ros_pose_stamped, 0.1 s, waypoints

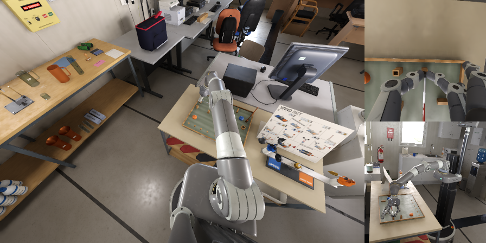R 822 205 60, 9 16 -98, 96 -26 4, 3, tips 0 -15 175, 30 97 176, 0 12 177, -30 95 176. Base. Camera 8 175 925, 52 14 -85, 25 -97 0
pose: {position: {x: 0.8216, y: 0.2045, z: 0.0598}, orientation: {x: -0.790, y: -0.607, z: -0.084, w: 0.037}}
gripper: {position: 0.0030}
thumb: {thumb_x: 0.0000, thumb_y: -0.0146, thumb_z: 0.1746}
index: {index_x: 0.0303, index_y: 0.0975, index_z: 0.1755}
middle: {middle_x: 0.0000, middle_y: 0.0116, middle_z: 0.1774}
ring: {ring_x: -0.0303, ring_y: 0.0952, ring_z: 0.1762}
base: {forward: 0.0000, left: 0.0000, turn_left: 0.000}

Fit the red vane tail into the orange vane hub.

pose: {position: {x: 0.8212, y: 0.2034, z: 0.0755}, orientation: {x: -0.792, y: -0.603, z: -0.085, w: 0.035}}
gripper: {position: 0.0000}
thumb: {thumb_x: 0.0000, thumb_y: 0.0104, thumb_z: 0.1609}
index: {index_x: 0.0303, index_y: 0.0968, index_z: 0.1759}
middle: {middle_x: 0.0000, middle_y: -0.0275, middle_z: 0.1534}
ring: {ring_x: -0.0303, ring_y: 0.0948, ring_z: 0.1764}
base: {forward: 0.0004, left: 0.0000, turn_left: 0.001}
